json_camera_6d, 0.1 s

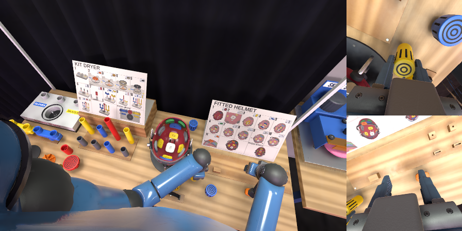R 366 256 777, 15 27 95, 90 36 -24, 56. L 113 295 867, 0 56 83, 3 83 -56, 40. Base. Head 14 56. Camera 971, 0 -56 -83
{"right": {"position": [0.366, 0.256, 0.777], "rotation": [0.406, -0.895, 0.186, 0.902, 0.359, -0.242], "gripper": 0.056}, "left": {"position": [0.113, 0.295, 0.867], "rotation": [1.000, -0.023, 0.017, 0.029, 0.827, -0.562], "gripper": 0.040}, "base": [0.000, 0.000, 0.000], "head": [0.250, 0.976]}

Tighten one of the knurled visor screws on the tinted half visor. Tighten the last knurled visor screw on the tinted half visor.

{"right": {"position": [0.366, 0.256, 0.777], "rotation": [0.406, -0.895, 0.186, 0.902, 0.359, -0.242], "gripper": 0.056}, "left": {"position": [0.113, 0.299, 0.871], "rotation": [1.000, -0.025, 0.018, 0.031, 0.826, -0.563], "gripper": 0.038}, "base": [0.000, 0.000, 0.000], "head": [0.249, 0.976]}
